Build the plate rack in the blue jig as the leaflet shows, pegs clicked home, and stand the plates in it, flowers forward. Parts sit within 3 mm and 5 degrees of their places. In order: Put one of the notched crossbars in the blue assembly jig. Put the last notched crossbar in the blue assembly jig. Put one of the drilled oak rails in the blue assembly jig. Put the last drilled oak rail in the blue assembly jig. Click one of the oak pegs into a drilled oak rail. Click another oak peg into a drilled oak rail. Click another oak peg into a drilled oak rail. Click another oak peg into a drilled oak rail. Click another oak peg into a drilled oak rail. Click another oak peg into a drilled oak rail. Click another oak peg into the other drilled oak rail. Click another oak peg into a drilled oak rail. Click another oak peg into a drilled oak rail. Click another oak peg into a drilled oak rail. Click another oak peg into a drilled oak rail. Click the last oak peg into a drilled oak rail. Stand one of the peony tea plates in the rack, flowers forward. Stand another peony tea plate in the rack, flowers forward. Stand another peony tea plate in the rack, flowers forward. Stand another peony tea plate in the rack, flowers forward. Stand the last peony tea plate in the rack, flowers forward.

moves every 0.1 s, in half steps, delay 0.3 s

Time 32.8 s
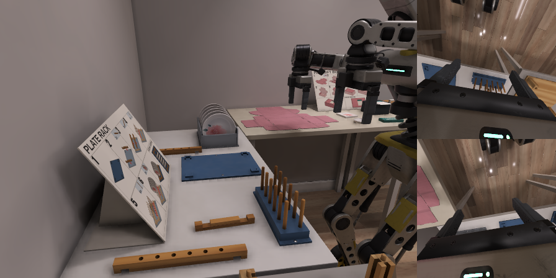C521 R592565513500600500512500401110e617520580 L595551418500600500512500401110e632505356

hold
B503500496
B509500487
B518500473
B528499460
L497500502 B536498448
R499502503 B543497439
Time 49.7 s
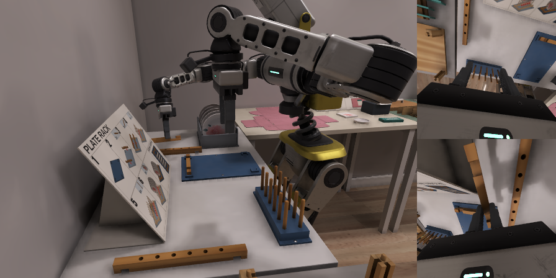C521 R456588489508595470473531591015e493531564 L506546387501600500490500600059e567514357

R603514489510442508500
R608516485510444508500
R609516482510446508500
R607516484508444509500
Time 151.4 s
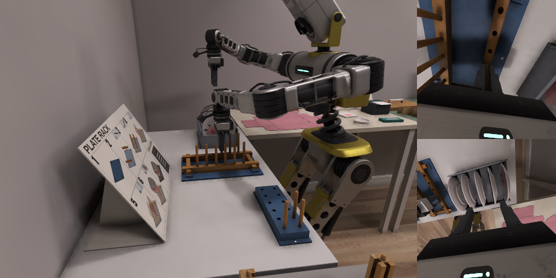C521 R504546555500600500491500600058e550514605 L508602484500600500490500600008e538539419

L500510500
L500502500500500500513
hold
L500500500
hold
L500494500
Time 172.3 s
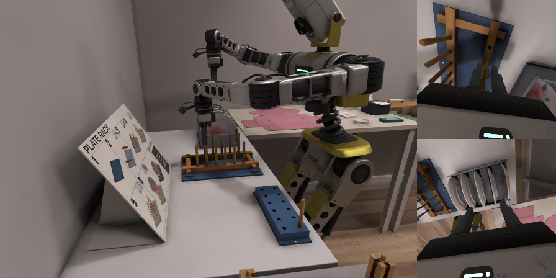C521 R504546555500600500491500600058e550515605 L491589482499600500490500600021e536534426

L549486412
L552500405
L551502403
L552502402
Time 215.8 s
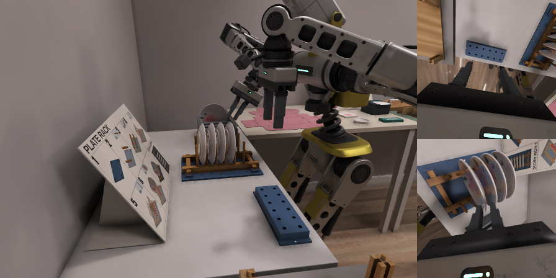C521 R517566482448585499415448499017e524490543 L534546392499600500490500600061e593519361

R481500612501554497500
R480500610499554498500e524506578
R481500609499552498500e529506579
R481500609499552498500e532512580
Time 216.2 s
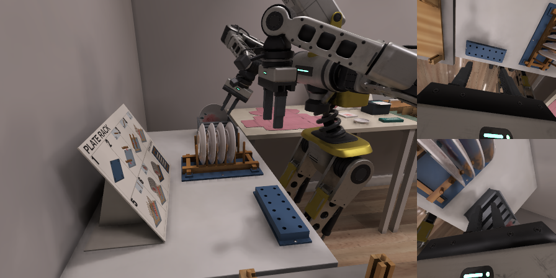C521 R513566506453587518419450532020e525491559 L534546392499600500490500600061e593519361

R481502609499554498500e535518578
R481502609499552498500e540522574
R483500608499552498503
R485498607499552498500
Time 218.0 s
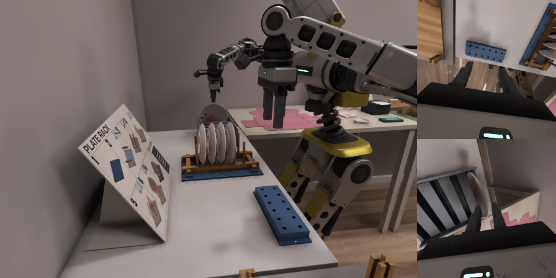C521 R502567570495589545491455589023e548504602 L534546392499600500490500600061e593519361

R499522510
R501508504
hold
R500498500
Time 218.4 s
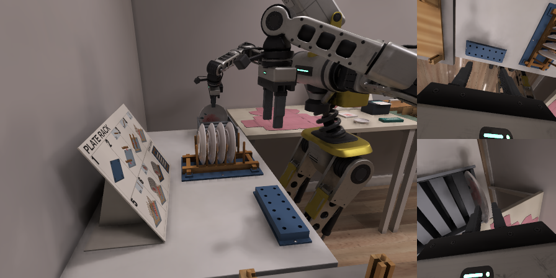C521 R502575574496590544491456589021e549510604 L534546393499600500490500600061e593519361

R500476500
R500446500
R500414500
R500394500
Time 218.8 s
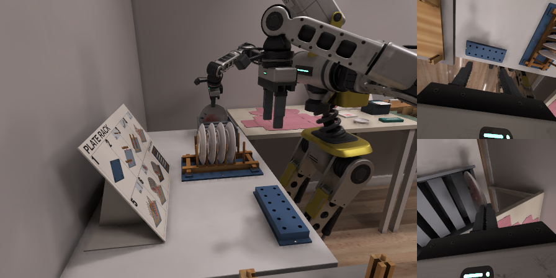C521 R502576575496590544491456589003e550510604 L534546392499600500490500600061e593519361

R499386496
R502390489
R509402470500496500500
R511420449501488502500e491448472
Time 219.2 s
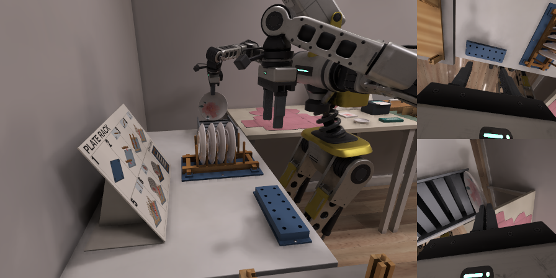C521 R502557575496590544491456589003e552507605 L534546392500600500490500600061e593519361

R513446436503470501500e494444470
R513470426503454501500e495456474
R517488414503448501500e485466471
R521496399504448502500e476466461
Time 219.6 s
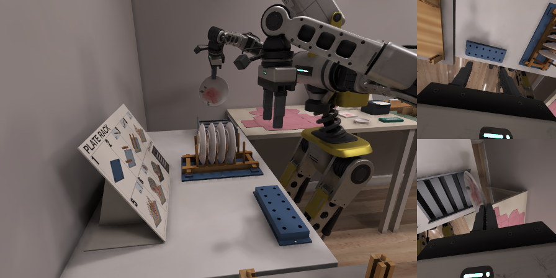C521 R504537567492590544485455588003e551498601 L534546393500600500490500600061e593519361

R523500391503448501500e472464451
R522500389501448502500e472462444
R522498389501448502500e472464440
R524498388501448502500e473466434
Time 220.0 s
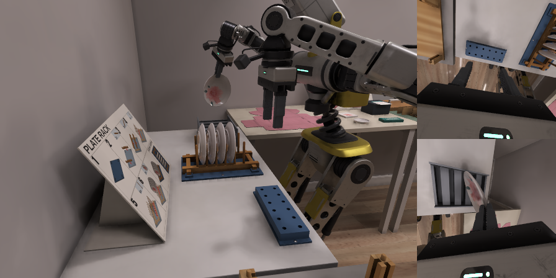C521 R507535550478588541457453577003e548490594 L534546393499600500490500600061e593519361

R522500386501448502500e473470431
R522500386499448503500e475474427
R525500387499448503500e477478426
R525498387501448504500e480482424
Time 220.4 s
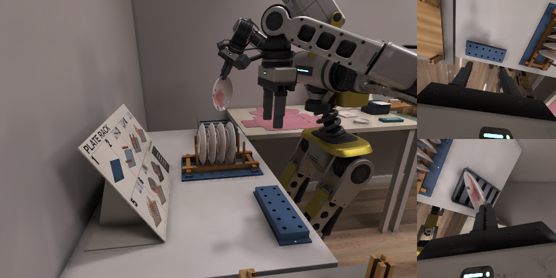C521 R513535524461587529429451551003e542482581 L534546392500600500490500600061e593519361

R524498385501448504500e483486425
R524498388499448503500
R520502405499446503500e477510448
R516508420499448503500
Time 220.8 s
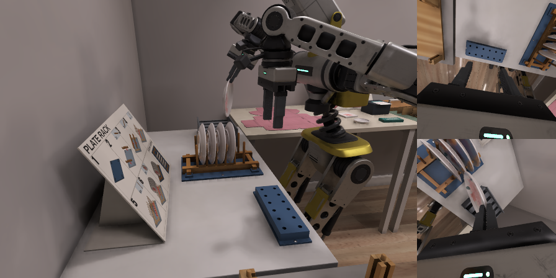C521 R518535500451586513416449521003e537477566 L534546392500600500490500600061e593519361

R514532431498466501500
R514552438498484501500
R509556460
R504546485
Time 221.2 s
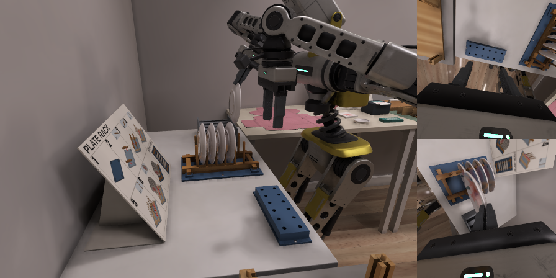C521 R522537480448585494415448489003e533478553 L534546393499600500490500600061e593519361

R502526499
hold
hold
hold
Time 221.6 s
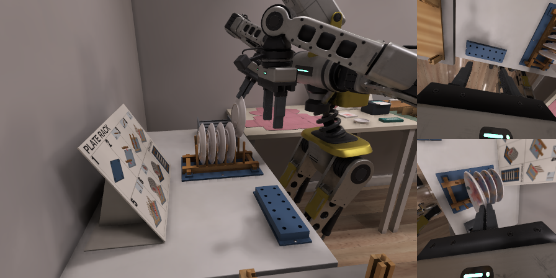C521 R524548473448585491416448486003e529481544 L534546392499600500490500600061e593519361

R501518502
R506538501
R504558499
R502570499
R500572500
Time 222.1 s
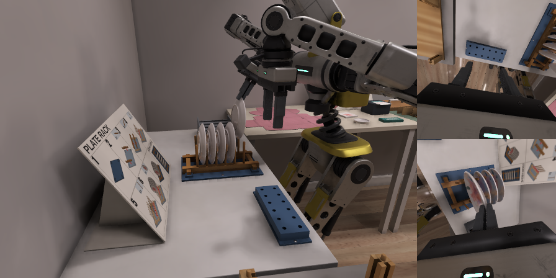C521 R524549473448585491416448486003e528482543 L534546392499600500490500600061e593519361

R501562502e489524476
R501544502
R500528500
R497518499
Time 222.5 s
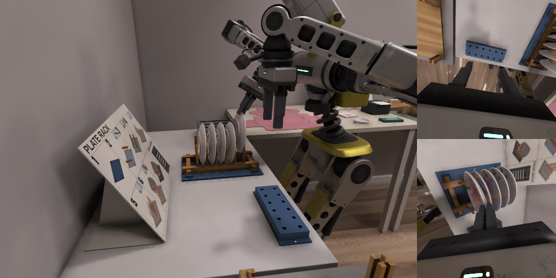C521 R525563473448585491416447486003e525488538 L534546392499600500490500600061e593519361

R497512499
R500506500
R500502500
hold
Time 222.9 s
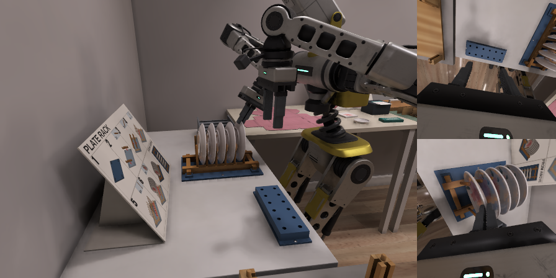C521 R525571473448585491416448486003e523491535 L534546392499600500490500600061e593519361

hold
R500500500500500500514
hold
hold
hold
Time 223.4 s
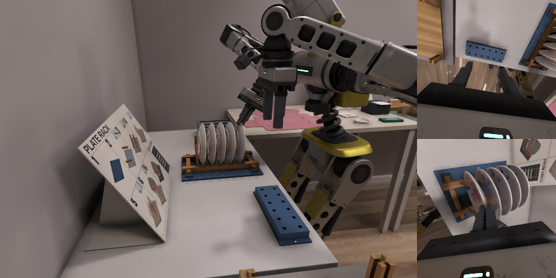C521 R524572473448585491416448486003e523492535 L534546392499600500490500600061e593519361

R507490503
R518470505
R527448511500500500507
R531430525
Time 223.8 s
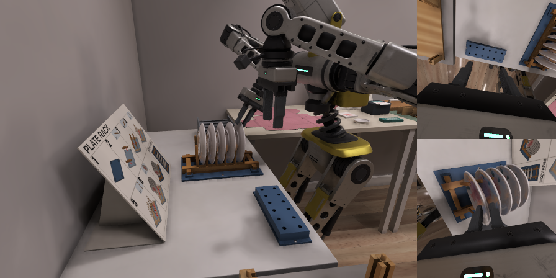C521 R524572473448585491416448486017e523492535 L534546392499600500490500600061e593519361

R523424545501500502525
R508428562
R497436572500500500522
R494440574e531484607
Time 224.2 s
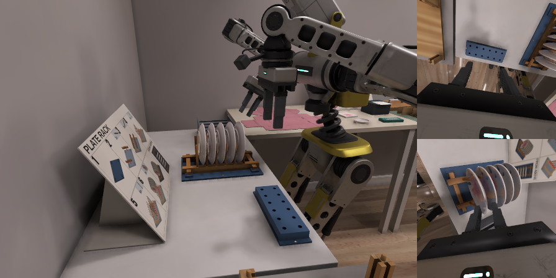C521 R530560477448585491416447486039e526486539 L534546392499600500490500600061e593519361

R495450564500500500509e532490591
R497464545
R496480527
hold
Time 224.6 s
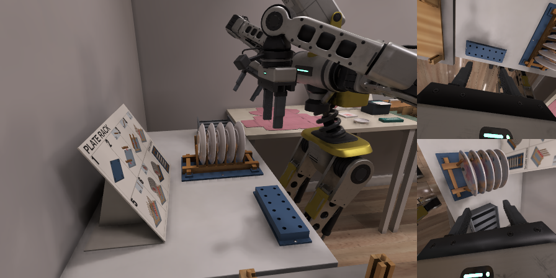C521 R530547490448585491416447486071e531481559 L534546392499600500490500600061e593519361

R499498503
R500500500
hold
hold
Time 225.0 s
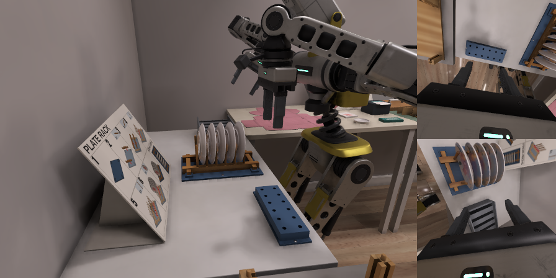C521 R529542497448585491416447486080e535481569 L534546392499600500490500600061e593519361

hold
hold
hold
hold
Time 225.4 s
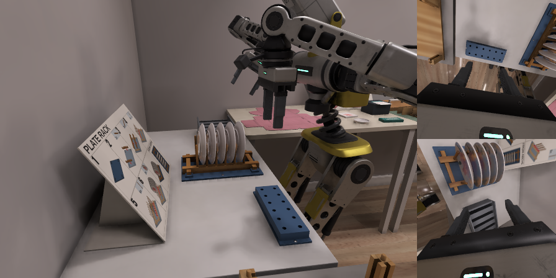C521 R529542497448585491416447486080e535481569 L534546392499600500490500600061e593519361

hold
hold
hold
hold
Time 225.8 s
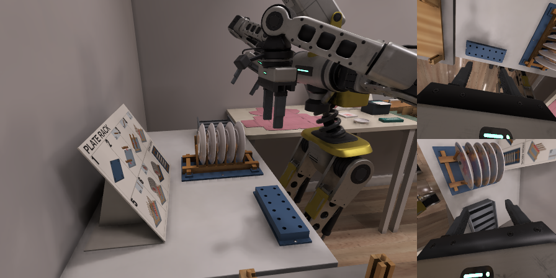C521 R529542497448585491416447486080e535481569 L534546392499600500490500600061e593519361

done
